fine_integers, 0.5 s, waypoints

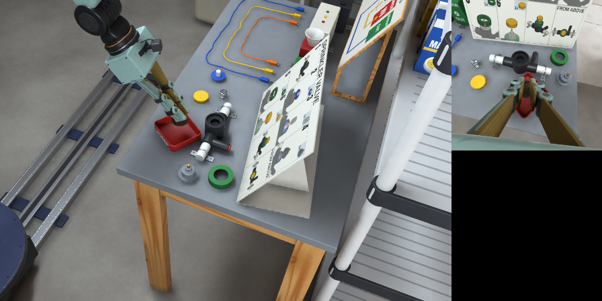R 710 400 96, 57 6 -82, 10 -100 -1, 13. Camera 1111 -443 1083, -18 60 -78, 93 36 6
71049,40018,9602,-29612,-1425,-9272,1329

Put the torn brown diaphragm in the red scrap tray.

70376,39716,8806,-29725,-1406,-9121,782
